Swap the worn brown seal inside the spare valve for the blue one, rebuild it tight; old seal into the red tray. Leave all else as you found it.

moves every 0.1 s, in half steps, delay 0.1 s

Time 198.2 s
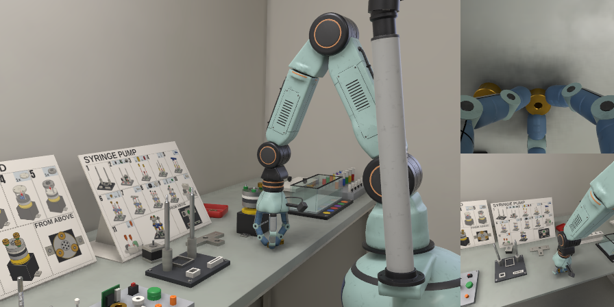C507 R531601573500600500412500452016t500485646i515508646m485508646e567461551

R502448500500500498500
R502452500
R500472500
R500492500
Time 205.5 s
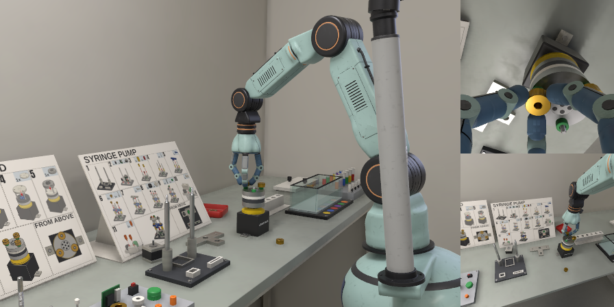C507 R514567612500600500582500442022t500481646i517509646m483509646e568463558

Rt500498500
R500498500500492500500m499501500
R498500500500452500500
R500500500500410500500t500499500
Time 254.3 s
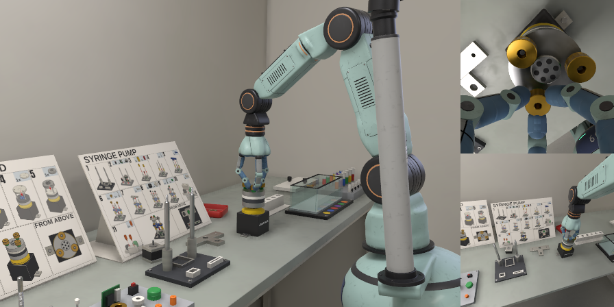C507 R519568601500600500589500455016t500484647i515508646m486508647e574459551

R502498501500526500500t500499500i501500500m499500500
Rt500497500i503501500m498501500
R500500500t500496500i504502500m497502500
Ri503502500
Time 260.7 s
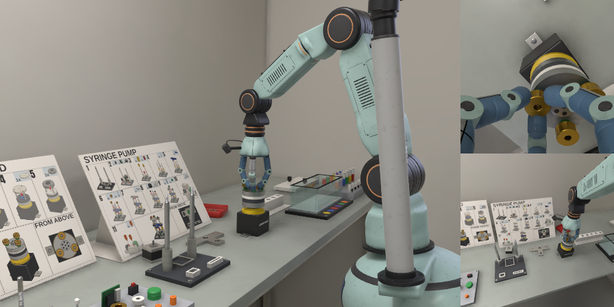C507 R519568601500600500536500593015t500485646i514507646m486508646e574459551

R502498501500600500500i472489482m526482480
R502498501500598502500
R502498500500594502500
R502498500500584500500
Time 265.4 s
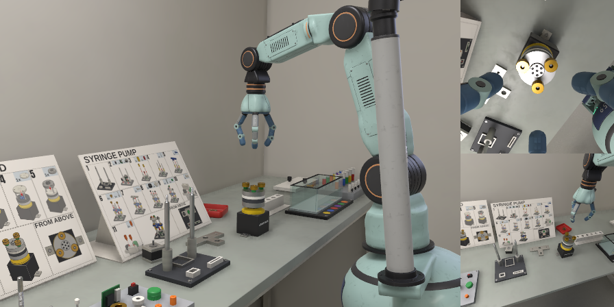C507 R520537614500600500583500445069t500457646i537521646m463522647e578458550

hold
hold
hold
hold
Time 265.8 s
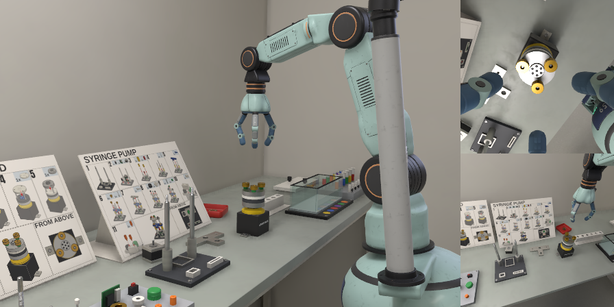C507 R520537614500600500583500445069t500457646i537521646m463522647e578458550

hold
hold
hold
hold
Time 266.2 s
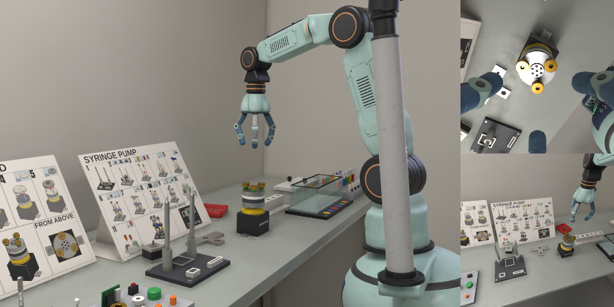C507 R520537614500600500583500445069t500457646i537521646m463522647e578458550

done
